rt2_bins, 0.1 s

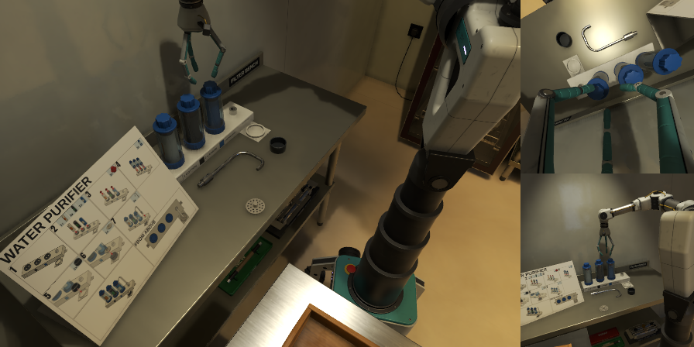R 650 -199 267, 0 0 -100, 97 24 0, 57, tips 0 -35 199, 31 17 200, -31 18 199. Base. Camera 270 683 884, 15 -65 -74, -97 -23 0

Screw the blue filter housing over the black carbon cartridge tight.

0 129 131 129 128 128 171 171 128 128 128 128 128 128 128 128 128 128 128 128
